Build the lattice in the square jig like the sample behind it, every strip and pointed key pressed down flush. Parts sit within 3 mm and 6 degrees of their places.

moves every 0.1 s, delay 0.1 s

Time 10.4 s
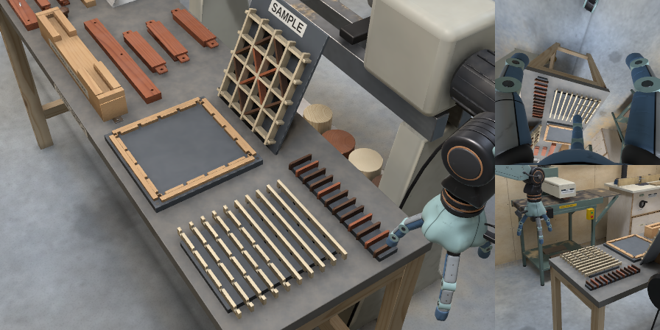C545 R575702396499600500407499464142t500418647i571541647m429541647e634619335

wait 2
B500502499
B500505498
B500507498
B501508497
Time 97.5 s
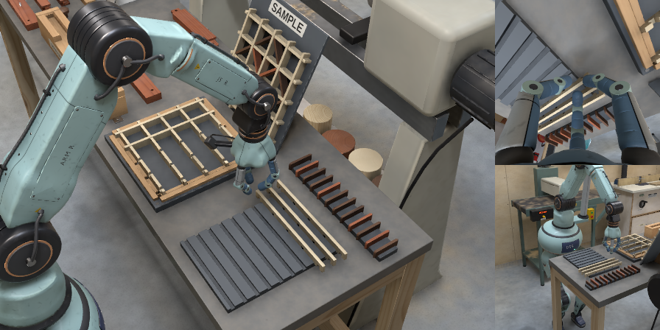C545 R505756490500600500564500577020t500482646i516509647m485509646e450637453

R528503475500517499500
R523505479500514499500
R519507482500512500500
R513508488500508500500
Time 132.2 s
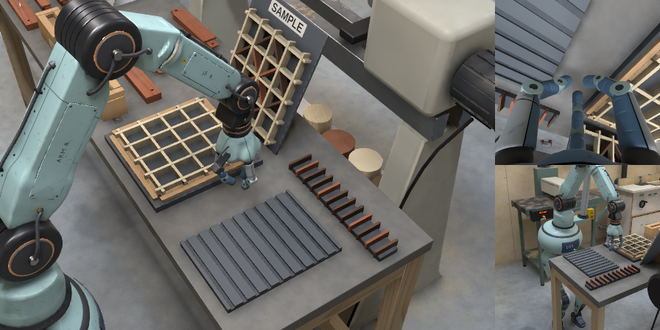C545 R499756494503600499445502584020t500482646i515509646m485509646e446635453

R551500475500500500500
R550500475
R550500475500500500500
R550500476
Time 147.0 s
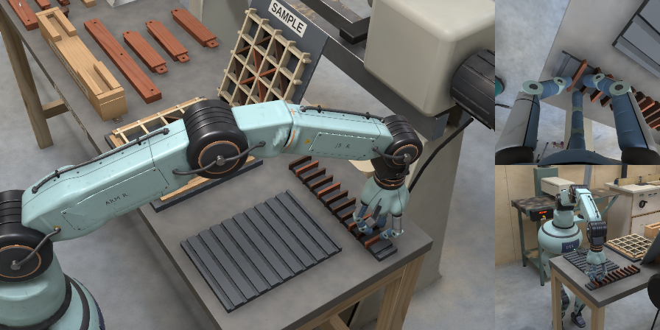C545 R570761464500600500446500584020t500482646i516509647m484509647e488678443

R500510500
R500510500500500500500
R499508500
R500505500
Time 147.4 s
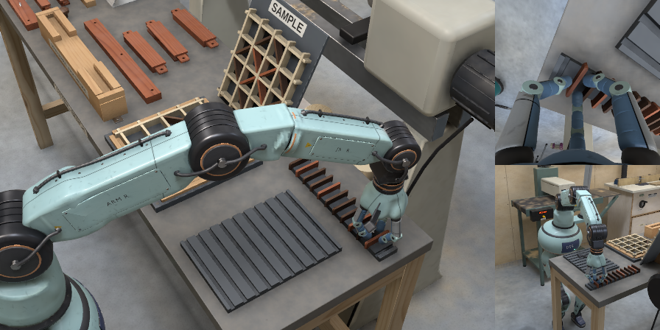C545 R570765464500600500446500584020t500482646i516509647m484509647e488680444

hold
R500501500
hold
hold
Rt500504500i495497500m504498500
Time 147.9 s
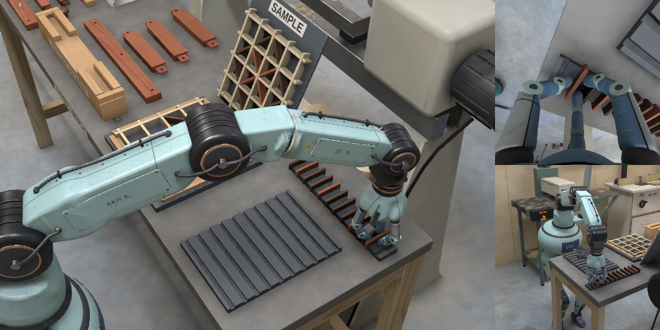C545 R570766464500600500446500584020t500482646i516509647m484509647e488680444

hold
Rt500504500i495497500m505497500
Rt500504501i495497500m505497500
Rt500504501i495497500m505497500
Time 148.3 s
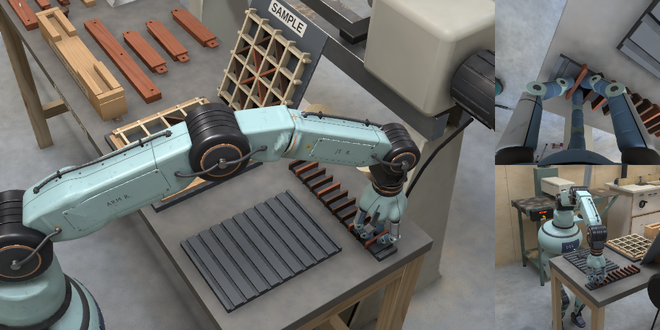C545 R570766464500600500446500584011t500486647i511506647m488507647e488680444

Rt500499500i499499500m505497500
Rt500499499i500499499m505496499
Rm506496499
Rt500515493i486491491m511493492
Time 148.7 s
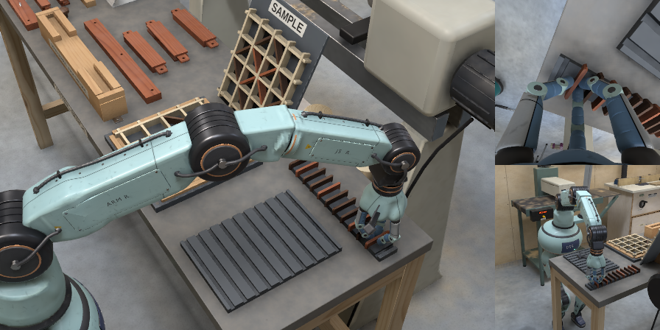C545 R570766464500600500446500584007t500485647i509505647m493505647e488680444

Rt500525487i474485481m521487482
R500499500t500531481i467481471m528482472
R500495500t500528482m529482472
R500491500
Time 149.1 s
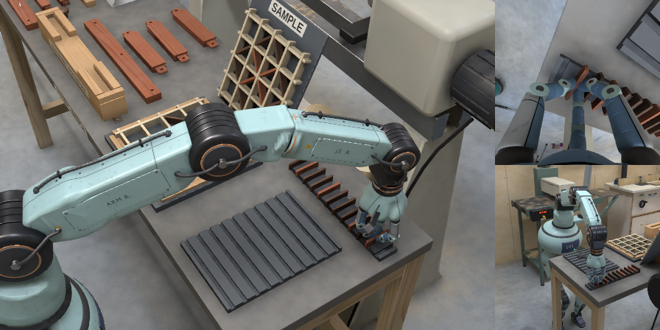C545 R569766464500600500446500584000t500489646i505505645m495505646e488680444

R500485500
R498481501i471481473
R493480505500499500500
R487482510500497500500
